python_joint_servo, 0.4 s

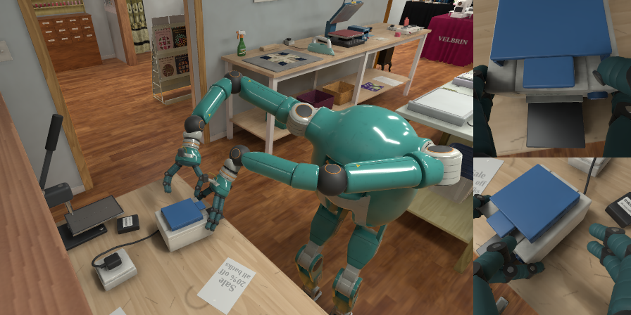R joints 92 109 -81 109 -62 31 -111, 550 -384 987, 62 37 -69, 52 -86 0, 85, tips 0 -51 146, 12 50 147, -12 50 147. L joints 115 -12 -71 46 -137 76 -25, 542 -298 928, 66 -13 -74, -33 -94 -13, 126, tips 0 78 144, 12 -78 145, -12 -75 146. Torso joints 426. Camera 1009 296 1648, -61 -57 -55, -68 73 0
right.servo_j([1.613, 1.905, -1.414, 1.900, -1.075, 0.542, -1.938])
right.gripper.move(0.085)
right.move_thumb(0.000, -0.051, 0.146)
right.move_index(0.012, 0.050, 0.147)
right.move_middle(-0.012, 0.050, 0.147)
left.servo_j([2.009, -0.218, -1.238, 0.803, -2.386, 1.327, -0.438])
left.gripper.move(0.126)
left.move_thumb(0.000, 0.078, 0.144)
left.move_index(0.012, -0.078, 0.145)
left.move_middle(-0.012, -0.075, 0.146)
torso.move(0.426)

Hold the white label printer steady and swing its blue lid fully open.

right.servo_j([1.599, 1.875, -1.419, 1.903, -1.135, 0.515, -1.881])
right.move_thumb(0.000, -0.052, 0.146)
right.move_index(0.012, 0.051, 0.147)
right.move_middle(-0.012, 0.051, 0.147)
left.servo_j([2.009, -0.219, -1.238, 0.800, -2.385, 1.326, -0.439])
left.gripper.move(0.123)
left.move_thumb(0.000, 0.066, 0.148)
left.move_index(0.012, -0.067, 0.149)
left.move_middle(-0.012, -0.066, 0.149)
